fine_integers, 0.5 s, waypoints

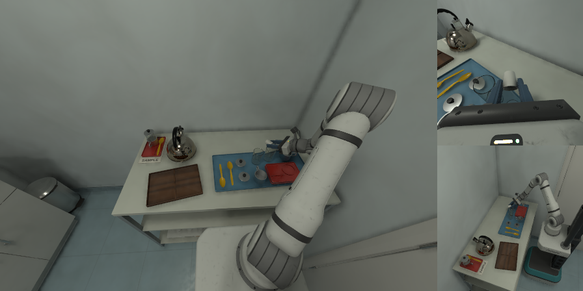R 576 -189 970, 62 60 -50, 70 -71 1, 32. Base. Camera 4 146 1571, 69 -4 -72, -6 -100 0
57569,-18858,97029,-22598,-9287,-13031,3174,0,0,0

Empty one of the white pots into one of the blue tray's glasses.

57130,-19496,97024,-19422,-7956,-16290,2927,9,-2,1
